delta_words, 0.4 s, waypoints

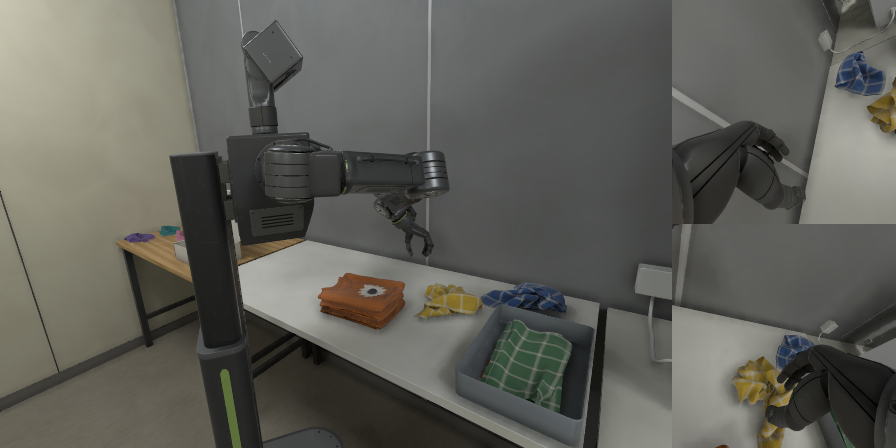R 248 375 1003, 1 100 0, 100 -1 3, 29, tips 13 18 104, 18 60 105, 3 60 105, -11 60 102, -23 62 92. L 254 335 1235, 9 100 1, -99 9 -9, 42, tips 13 -12 105, 18 -66 105, 4 -67 105, -11 -66 102, -23 -68 92. Base. Camera 547, -2 25 97, 100 6 0

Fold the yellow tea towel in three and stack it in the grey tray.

R right 10 down 20 near 50 cw 14 tipright 1 close 14t500507498i500496500m500497499r500500500l500500500 L right 0 tipaway 0 open 1t500500499i500499500m500500499r500499500l500500500 B500500500
